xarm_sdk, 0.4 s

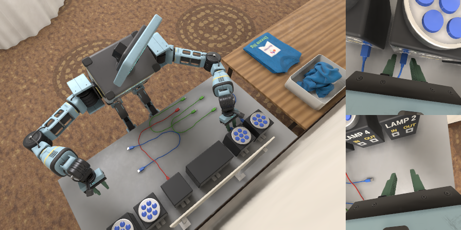R 545 -441 160, 34 1 -94, 0 -100 -1, 36. L 679 337 56, 45 0 -89, -1 -100 0, 36. Base. Camera 917 -229 1233, -40 26 -88, 61 79 -4
right.set_servo_cartesian([544.6, -440.9, 160.4, -179.6, -19.7, -0.3])
right.set_gripper_position(277)
left.set_servo_cartesian([679.0, 337.4, 56.4, -179.9, -27.1, -0.4])
left.set_gripper_position(278)
base.move(0.0, 0.0, 0.0)

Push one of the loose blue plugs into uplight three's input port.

right.set_servo_cartesian([544.5, -441.0, 160.2, -179.6, -19.7, -0.3])
left.set_servo_cartesian([665.9, 328.5, 83.4, -180.0, -26.8, -1.9])
base.move(0.2, 0.0, 0.0)
